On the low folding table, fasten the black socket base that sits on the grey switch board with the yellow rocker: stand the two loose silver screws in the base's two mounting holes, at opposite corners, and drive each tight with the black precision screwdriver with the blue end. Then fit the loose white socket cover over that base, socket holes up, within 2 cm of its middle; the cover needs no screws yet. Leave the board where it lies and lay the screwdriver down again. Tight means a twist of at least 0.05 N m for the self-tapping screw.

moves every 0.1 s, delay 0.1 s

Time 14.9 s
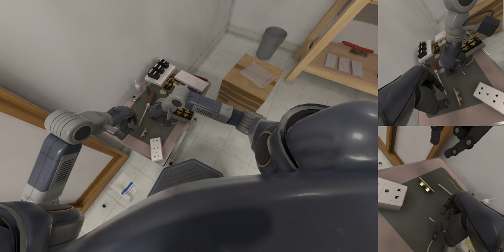C564 R463648329500600500402500517008t517530607i518562608m506543574r490540567l478539560e563612308 L442620309500600500471500404007t515471624i516440625m506457574r491460566l479461560e393606230

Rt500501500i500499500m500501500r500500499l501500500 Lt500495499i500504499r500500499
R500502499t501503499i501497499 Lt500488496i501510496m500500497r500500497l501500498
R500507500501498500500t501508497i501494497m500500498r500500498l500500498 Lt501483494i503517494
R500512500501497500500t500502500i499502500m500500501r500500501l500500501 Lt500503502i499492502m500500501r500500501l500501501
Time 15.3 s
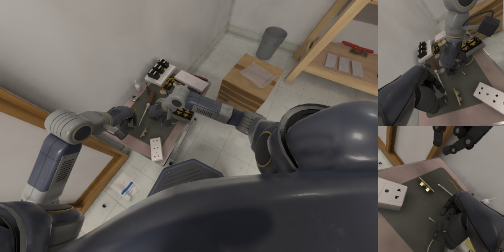C564 R463649329500600500401500517004t518532606i519559607m506544574r490540566l479539559e563613307 L442620309500600500471500404000t516461622i517450622m506456572r490460564l479460558e393606230

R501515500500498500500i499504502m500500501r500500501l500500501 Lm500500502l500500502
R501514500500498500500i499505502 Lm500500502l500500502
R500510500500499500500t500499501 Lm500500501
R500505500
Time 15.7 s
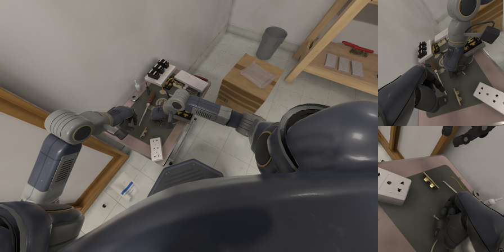C564 R463655329500600500401500513004t517533606i518561608m506544574r490540566l479539560e563614306 L442620309500600500471500404003t515466624i516440625m506456574r490460566l479461560e393606230

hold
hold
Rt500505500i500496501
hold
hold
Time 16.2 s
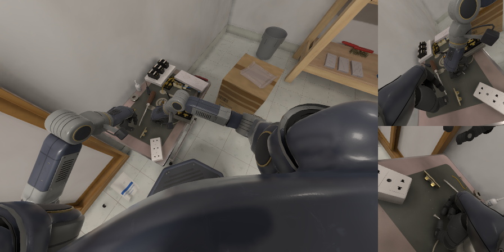C564 R463655329500600500401500514001t517536606i518559607m506544574r490540566l479539560e563614306 L442620309500600500471500404003t516466625i516440625m506456574r490460566l479461560e393606230

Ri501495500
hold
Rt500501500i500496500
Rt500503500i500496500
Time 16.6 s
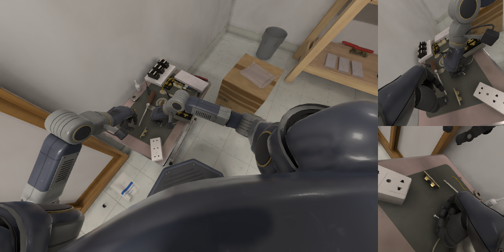C564 R463655329500600500401500514000t518538606i519554607m506544574r490540566l479539560e563614306 L442620309500600500471500404003t516466625i516440625m506456574r490460566l479461560e393606230

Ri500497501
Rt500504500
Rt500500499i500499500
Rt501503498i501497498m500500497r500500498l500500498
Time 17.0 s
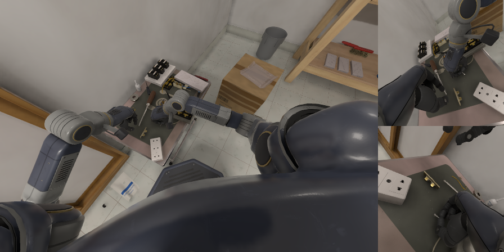C564 R463655329500600500401500514000t517540607i519553608m506544574r490540566l479539560e563614306 L442620309500600500471500404003t516466625i516440625m506456574r490460566l479461560e393606230

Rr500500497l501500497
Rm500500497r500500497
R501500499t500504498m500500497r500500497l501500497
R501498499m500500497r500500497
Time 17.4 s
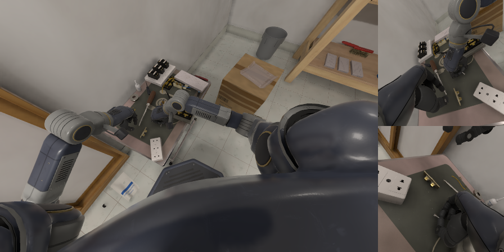C564 R463655330500600500401500514000t518540606i520553607m506544571r490540563l479539557e563614306 L442620309500600500471500404003t516466625i516440625m506456574r490460566l479461560e393606230

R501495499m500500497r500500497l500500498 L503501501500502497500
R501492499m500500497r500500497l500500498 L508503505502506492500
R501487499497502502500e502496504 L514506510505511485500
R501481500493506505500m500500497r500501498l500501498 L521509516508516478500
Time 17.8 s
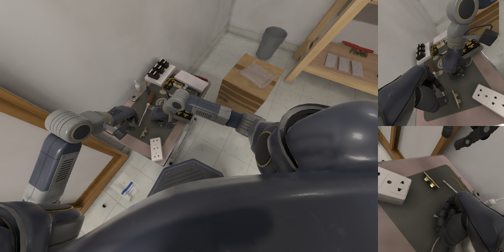C564 R463653329500600499401500514000t517540606i520553607m506544567r490539560l479539554e563613307 L444621311509600502465505407003t516466625i516440625m506456574r490460566l479461560e396609226

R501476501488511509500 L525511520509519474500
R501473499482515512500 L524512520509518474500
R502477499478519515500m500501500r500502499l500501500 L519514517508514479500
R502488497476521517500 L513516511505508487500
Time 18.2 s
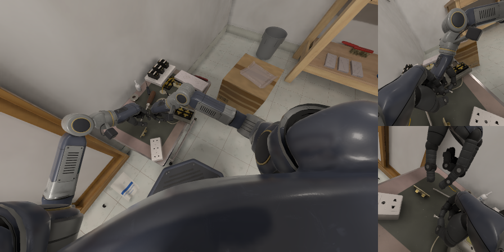C564 R463642328483596479406490533000t517540606i520553607m506544564r490540558l479540552e566617300 L456626319545589506448532420003t516466625i516440625m506456574r490460566l479461560e404616226

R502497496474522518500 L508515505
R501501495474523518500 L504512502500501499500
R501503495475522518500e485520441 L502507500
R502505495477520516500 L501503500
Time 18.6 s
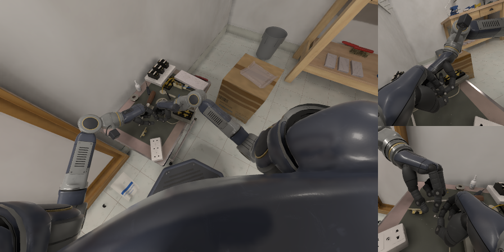C564 R462640326448574457427487568000t517540606i520553607m506545565r490542557l478541552e562627276 L459632322552585506447538424003t516466625i516440625m506456574r490460566l479461560e407618227

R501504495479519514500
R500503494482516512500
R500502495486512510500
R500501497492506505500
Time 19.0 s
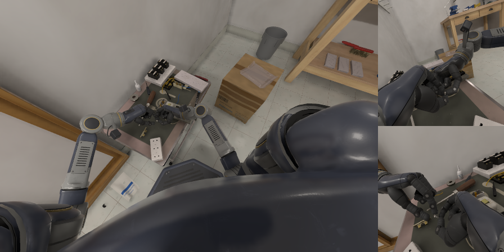C564 R461640324423546457450498587000t517540606i520553607m506545565r490542557l478541552e541629251 L459632322552585506447538424003t516466625i516440625m506456574r490460566l479461560e407618227

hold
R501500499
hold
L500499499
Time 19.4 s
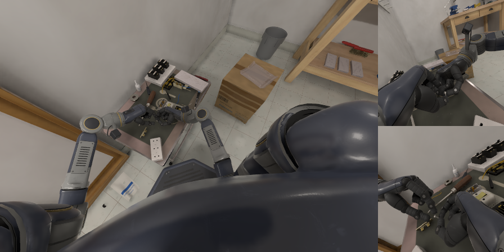C564 R461641324420542457453500588000t517540606i520553607m506545565r490542557l478541552e539628250 L459632322552585506447538424003t516466625i516440625m506456574r490460566l479461560e407618227

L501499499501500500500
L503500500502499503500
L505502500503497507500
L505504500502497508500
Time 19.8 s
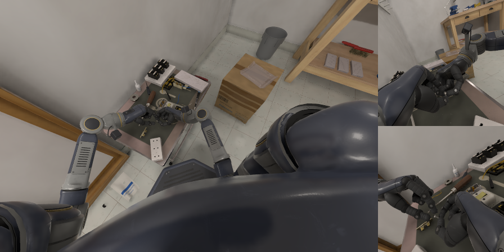C564 R461641324420543457453500588000t517540606i520553607m506545565r490542557l478541552e540628250 L460633322549587508447538424003t516466625i516440625m506456574r490460566l479461560e408619226

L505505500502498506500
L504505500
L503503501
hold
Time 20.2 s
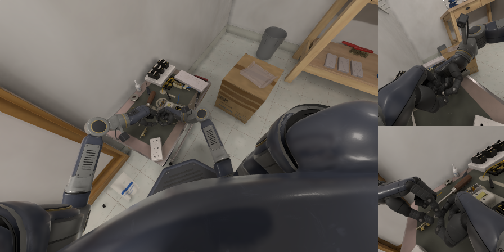C564 R461641324420543457453500588000t517540606i520553607m506545565r490542557l478541552e540628250 L461635323543590511446536424003t516466625i516440625m506456574r490460566l479461560e409619226

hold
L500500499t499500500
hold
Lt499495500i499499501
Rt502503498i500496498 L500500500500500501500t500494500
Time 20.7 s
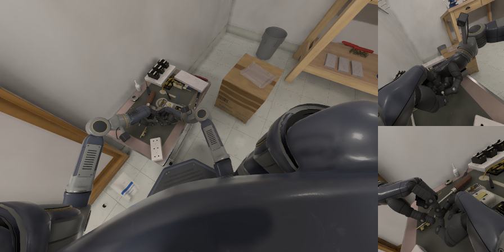C564 R461641324420543457453500588000t517540606i520553607m506545565r490542557l478541552e540628250 L461635323543590511446536424003t515465625i516439625m506456574r490460566l479461560e409620226

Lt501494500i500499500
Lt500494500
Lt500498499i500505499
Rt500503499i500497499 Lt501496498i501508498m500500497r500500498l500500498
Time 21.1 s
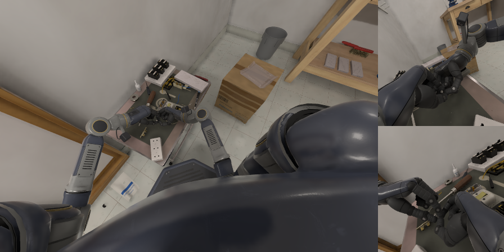C564 R461641324420543457453500588000t519540606i519552607m506545565r490542557l478541552e540628250 L461635323542590511446535424000t515459625i516439625m506456574r490460566l479461560e409619226

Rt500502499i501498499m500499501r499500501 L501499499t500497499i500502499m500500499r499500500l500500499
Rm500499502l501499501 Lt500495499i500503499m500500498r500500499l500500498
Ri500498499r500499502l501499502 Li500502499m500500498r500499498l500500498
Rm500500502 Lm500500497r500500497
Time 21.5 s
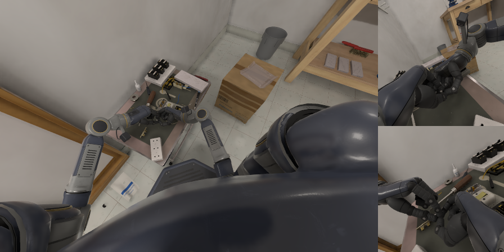C564 R461641324420543457453500588000t518540606i519552608m506544566r490541559l479540554e540628250 L461635323542590511446535424000t515457624i516440625m506456571r490459563l478461557e409619226

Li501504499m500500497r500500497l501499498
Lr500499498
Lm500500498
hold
